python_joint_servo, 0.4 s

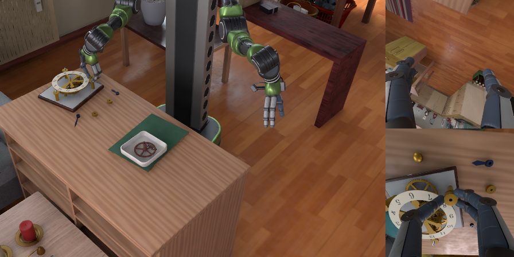R joints -12 5 90 -39 -105 -79, 481 -204 885, 0 0 -100, 10 99 0, 17, tips 0 -18 145, 12 16 146, -12 17 146. L joints 41 35 74 -29 -110 -44, 532 686 1056, 33 34 -88, -94 6 -33, 126, tips 0 75 145, 12 -74 147, -12 -74 147. Torso joints 746. Base. Camera 1762 930 2073, -67 -32 -67, -46 89 4
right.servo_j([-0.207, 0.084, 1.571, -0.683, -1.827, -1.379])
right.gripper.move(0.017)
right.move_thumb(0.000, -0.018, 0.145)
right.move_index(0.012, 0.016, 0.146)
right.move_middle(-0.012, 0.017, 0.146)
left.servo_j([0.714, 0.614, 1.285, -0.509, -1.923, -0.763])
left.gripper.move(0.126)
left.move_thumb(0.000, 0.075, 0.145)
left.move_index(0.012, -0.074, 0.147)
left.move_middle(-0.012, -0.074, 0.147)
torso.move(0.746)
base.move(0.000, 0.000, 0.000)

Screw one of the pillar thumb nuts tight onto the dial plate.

right.servo_j([-0.215, 0.018, 1.648, -0.696, -1.608, -1.667])
right.gripper.move(0.025)
right.move_thumb(0.000, -0.022, 0.145)
right.move_index(0.012, 0.020, 0.147)
right.move_middle(-0.012, 0.022, 0.147)
left.servo_j([0.714, 0.613, 1.287, -0.509, -1.924, -0.764])
